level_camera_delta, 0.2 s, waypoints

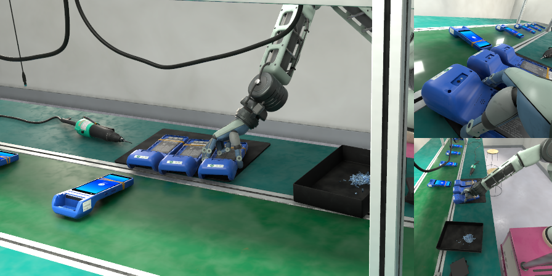R -14 728 1597, -11 86 -50, -99 -3 15, 74, tips 14 0 106, 20 87 105, 7 85 105, -8 34 49, -18 34 44. Camera 1496, -3 38 92, 100 8 0

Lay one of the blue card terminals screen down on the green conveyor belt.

R502488499500500499485t500536498i498474503m499480499r500500500l500500500
